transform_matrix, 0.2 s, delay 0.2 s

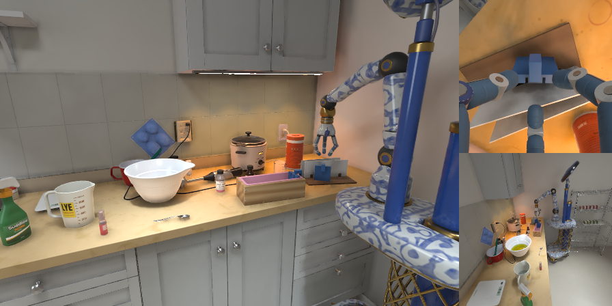R 404 16 170, 0 0 -100, 95 33 0, 39, tips 0 -28 146, 24 14 147, -24 14 146. Base. Camera -538 938 497, 89 -38 -25, -39 -92 -1
matrix: -0.325 0.946 -0.005 0.404 0.946 0.325 -0.001 0.016 0.001 -0.005 -1.000 0.170; gripper: 0.039; thumb: 0.000 -0.028 0.146; index: 0.024 0.014 0.147; middle: -0.024 0.014 0.146
base: 0.000 0.000 0.000

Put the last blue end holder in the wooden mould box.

matrix: -0.325 0.946 -0.004 0.418 0.946 0.325 -0.001 0.002 0.000 -0.004 -1.000 0.128; gripper: 0.040
